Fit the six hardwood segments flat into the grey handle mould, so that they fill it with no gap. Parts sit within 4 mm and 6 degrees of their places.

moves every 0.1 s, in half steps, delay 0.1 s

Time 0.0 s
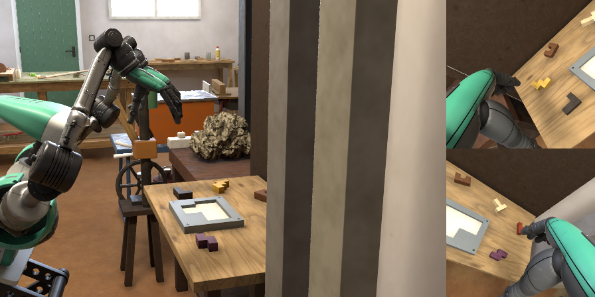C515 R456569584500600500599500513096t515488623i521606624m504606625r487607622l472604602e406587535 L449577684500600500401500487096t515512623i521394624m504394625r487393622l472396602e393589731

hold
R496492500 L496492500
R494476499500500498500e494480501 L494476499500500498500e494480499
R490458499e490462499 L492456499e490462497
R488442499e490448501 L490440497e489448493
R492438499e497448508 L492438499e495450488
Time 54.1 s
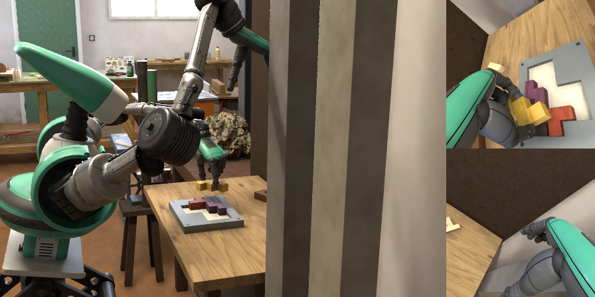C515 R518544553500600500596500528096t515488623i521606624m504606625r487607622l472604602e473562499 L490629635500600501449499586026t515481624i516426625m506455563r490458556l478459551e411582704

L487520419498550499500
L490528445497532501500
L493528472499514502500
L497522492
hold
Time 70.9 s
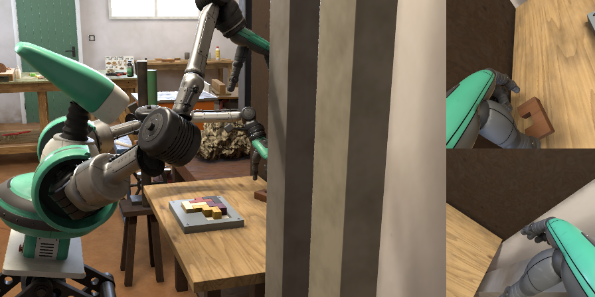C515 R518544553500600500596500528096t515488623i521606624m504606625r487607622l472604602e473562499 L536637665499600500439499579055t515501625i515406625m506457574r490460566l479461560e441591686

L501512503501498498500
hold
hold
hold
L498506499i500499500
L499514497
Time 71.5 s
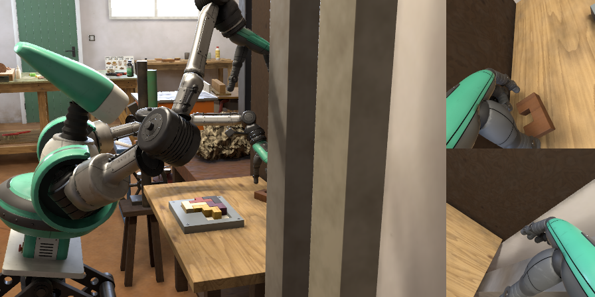C515 R518544553500600500596500528096t515488623i521606624m504606625r487607622l472604602e473562499 L537638665500600500438500579055t515501625i515406625m506457574r490460566l479461560e441592686

L500524496
L500528496
L499528497
L498522499
L498512499
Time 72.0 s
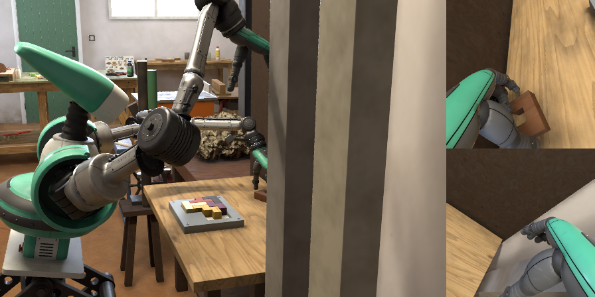C515 R518544553500600500596500528096t515488623i521606624m504606625r487607622l472604602e473562499 L536645665500600500438500579056t515501625i515405625m506457574r490460566l479461560e441595686

L500506500
hold
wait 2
Lt500496500i500505500
hold
Lt500496500i500505500
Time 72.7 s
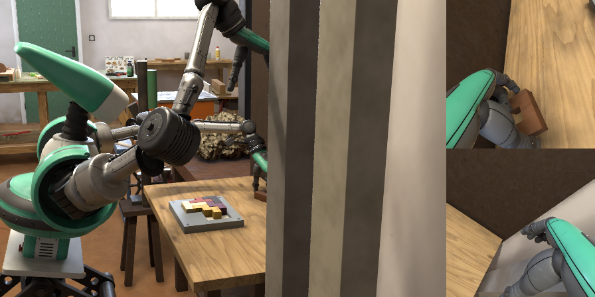C515 R518544553500600500596500528096t515488623i521606624m504606625r487607622l472604602e473562499 L537646665500600500438500579052t515499625i515408625m506457574r490460566l479461560e441595686

Lt500496500i500505500
Li500505500
Lt500496500i500505500
Lt501493500i501508500m500500499
Lt501478499i502522499m500500497r500500498l500500498
Lt502464495i503536494r500500497l501500497
Lt502460493i503538492m500500497r500500497
Lt503458492i504539491m500500497r500500497l501499497
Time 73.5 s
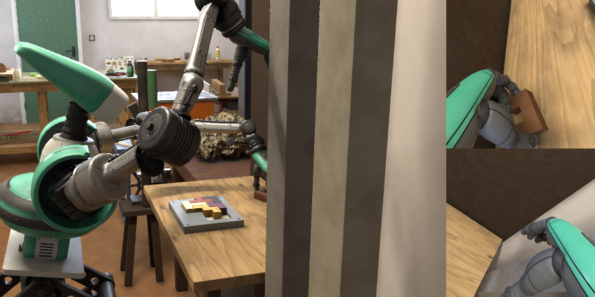C515 R518544553500600500596500528096t515488623i521606624m504606625r487607622l472604602e473562499 L537646665500600500438500579044t515494625i514415625m506457572r490460564l479461557e441595686

Lt503459492m500500497r500500497
L498488499m500500497r500500497l500500498
L499472497m500500497r500500497l500500498
L493444490500494500500e490468507
L482416476500482500500m500500497r500499497l500499498e471446520
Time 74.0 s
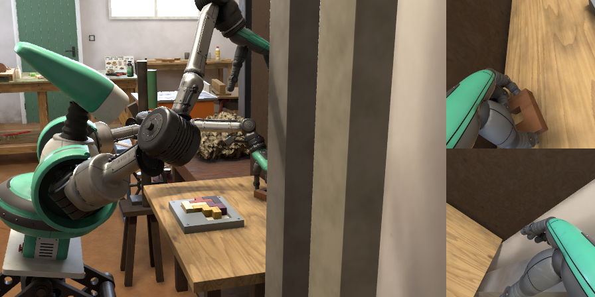C515 R518544553500600500596500528096t515488623i521606624m504606625r487607622l472604602e473562499 L536643664500600500438500579043t515494625i515414625m506456567r490460559l479460554e440593687

L464416454500466500500e448438535
L446446431500454500500e435442540
L435478412500446500500m500499498r500499499l500499499e435440529
L431492406498440499500e445432514
L429498403497438501500
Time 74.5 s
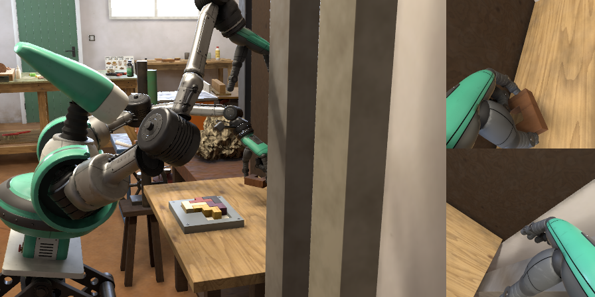C515 R518544553500600500596500528096t515488623i521606624m504606625r487607622l472604602e473562499 L525629649500600501415500552044t515494625i515414625m506456563r490459557l478459552e426576694

L430500403497436501500r499499499
L432496404499434502500
L429498403499434502500e512424442
L426500399499436502500
L432510409500446500500
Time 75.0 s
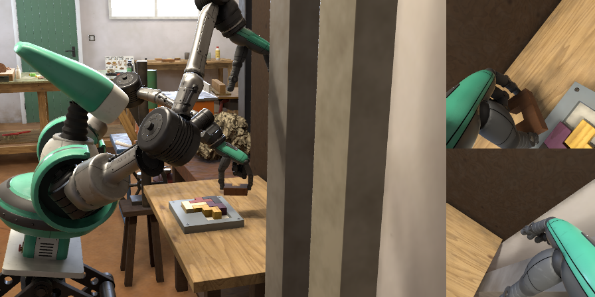C515 R518544553500600500596500528096t515488623i521606624m504606625r487607622l472604602e473562499 L507629625500600500400500498044t515494625i515414625m506455563r490458556l478458551e426558684

L443522423500458500500
L465530453499474502500
L483530479
L497520496e509500491
L499508502
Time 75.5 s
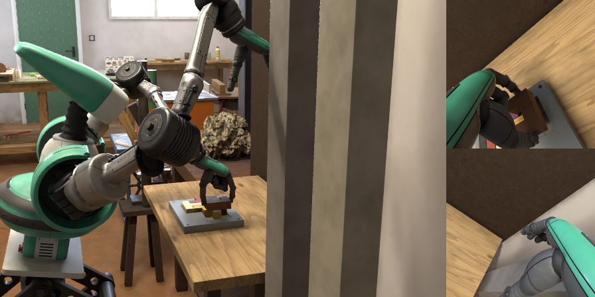C515 R518544553500600500596500528096t515488623i521606624m504606625r487607622l472604602e473562499 L497635612500600500404500473044t515494625i515414625m506455563r490458556l478458551e432554674

hold
L498500499
hold
L504500500502500501500
L506500501503500499500
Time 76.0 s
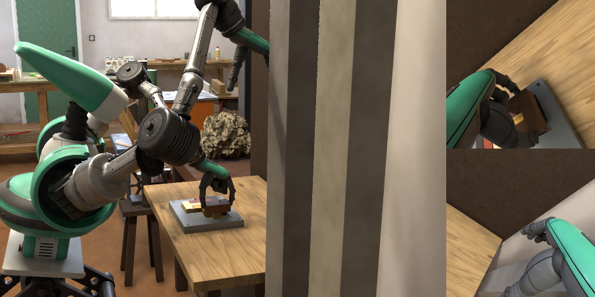C515 R518544553500600500596500528096t515488623i521606624m504606625r487607622l472604602e473562499 L497636612500600500404500473044t515494625i515414625m506455563r490458556l478458551e432554673

L504504500
L500508500
L499512502
L499512502499498502500
L499510502498498508500
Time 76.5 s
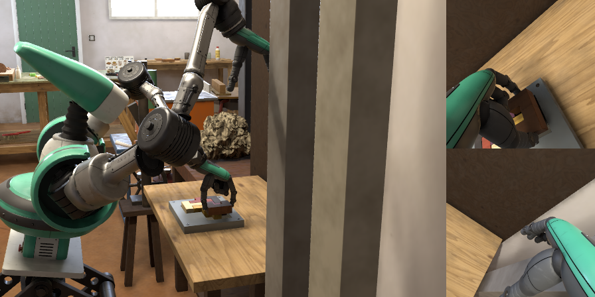C515 R518544553500600500596500528096t515488623i521606624m504606625r487607622l472604602e473562499 L498638612500600501404500473044t515494625i515414625m506455563r490458556l478458551e433555673

L501508503496498514500
L501510503498498510500
L502510501
L502508501
L504504502
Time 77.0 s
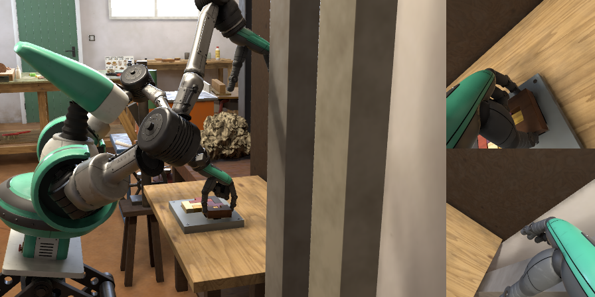C515 R518544553500600500596500528096t515488623i521606624m504606625r487607622l472604602e473562499 L498640612493600499404493471044t515494625i515414625m506455563r490458556l478458551e435557673

L502506501500500496500
L498506499502500490500
L496508498502500490500t504459492r500499500l500500499
L496510498503500493500
L498508499503500495500e502494492
